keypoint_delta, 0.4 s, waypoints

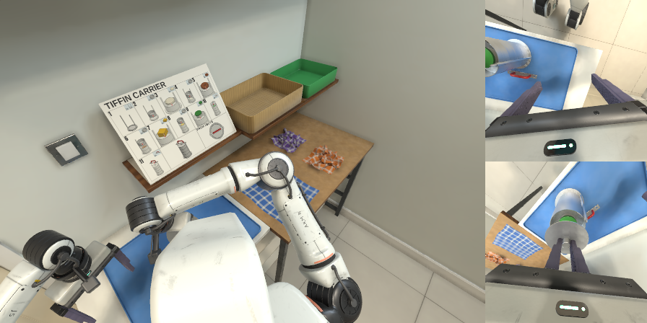R -222 626 369, 2 91 41, -100 0 6, 21. L -397 662 198, 0 100 0, -40 0 -92, 128. Base. Camera 900, -3 69 73, 100 5 0

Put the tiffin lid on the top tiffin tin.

R500509501495501499505501498 L500500500 B500500500
